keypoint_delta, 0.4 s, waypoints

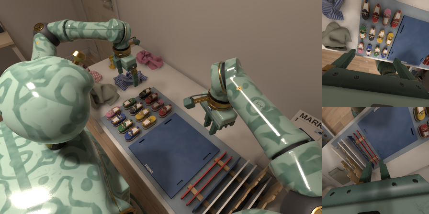R 149 473 316, 0 100 0, -35 0 94, 22. L -159 503 612, 0 100 0, 66 0 -75, 110. Base. Camera 799, -2 76 65, 100 2 0

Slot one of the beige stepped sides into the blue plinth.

R545529470474500504530500496 L493517501501500500501500500
